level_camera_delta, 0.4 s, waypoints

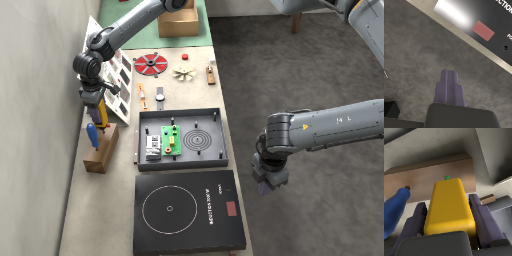R -332 946 958, 0 100 -1, 15 1 99, 54. L 201 887 593, 0 100 0, -47 0 88, 0. Base. Camera 1900, 0 73 68, 100 0 0

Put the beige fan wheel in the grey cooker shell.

R507437506500500500500 L500500500
